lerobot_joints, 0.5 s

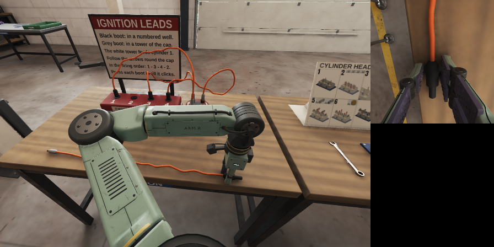R joints -50 98 78 135 -105 -92 7, 540 -108 20, 0 -1 -100, 100 -6 0, 26. Torso joints 561. Base. Camera 240 9 499, 76 8 -65, 11 -99 0
{"j1.pos": -49.8, "j2.pos": 98.5, "j3.pos": 77.7, "j4.pos": 134.5, "j5.pos": -104.8, "j6.pos": -92.3, "j7.pos": 7.3, "grip.pos": 22, "t1.pos": 560.9, "forward.pos": 0.0, "left.pos": 0.0, "turn_left.pos": 0.0}

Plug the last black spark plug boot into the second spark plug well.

{"j1.pos": -49.9, "j2.pos": 98.5, "j3.pos": 77.7, "j4.pos": 134.5, "j5.pos": -104.8, "j6.pos": -92.3, "j7.pos": 7.3, "grip.pos": 0, "t1.pos": 560.9, "forward.pos": 0.1, "left.pos": -0.1, "turn_left.pos": 0.0}
